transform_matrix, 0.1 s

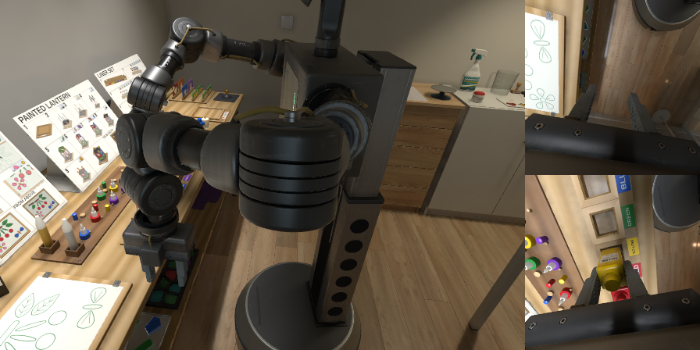R 545 16 97, 0 0 -100, -98 18 0, 35. L 414 443 174, 0 0 -100, -98 18 0, 50. Base. Camera 287 855 668, -9 -84 -54, -100 7 5
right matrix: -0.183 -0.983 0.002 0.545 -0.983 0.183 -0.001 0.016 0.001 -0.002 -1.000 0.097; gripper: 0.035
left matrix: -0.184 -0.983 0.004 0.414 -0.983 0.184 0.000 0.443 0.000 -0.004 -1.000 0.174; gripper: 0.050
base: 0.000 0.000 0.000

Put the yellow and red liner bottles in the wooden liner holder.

right matrix: -0.183 -0.983 0.002 0.546 -0.983 0.183 -0.002 0.016 0.002 -0.003 -1.000 0.079; gripper: 0.024
left matrix: -0.184 -0.983 0.004 0.414 -0.983 0.184 0.000 0.443 -0.001 -0.004 -1.000 0.174
